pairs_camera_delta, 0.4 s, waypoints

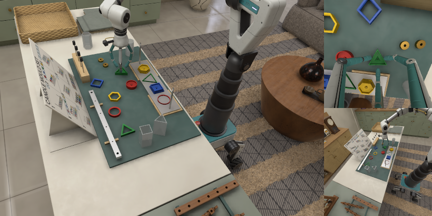R -219 -220 1320, -10 68 73, -7 -73 68, 44, tips 0 -30 199, 24 14 199, -24 14 199. Base. Camera 1664, 10 -68 -73

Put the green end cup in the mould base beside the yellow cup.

position x=-1 y=+7 z=+6 rotation rx=-0.1 ry=-0.2 rz=+0.2 grip=+7 thumb thumb_x=+0 thumb_y=-2 thumb_z=+1 index index_x=+3 index_y=+2 index_z=+1 middle middle_x=-4 middle_y=+2 middle_z=+1 | base forward=+0 left=+0 turn_left=+0.0
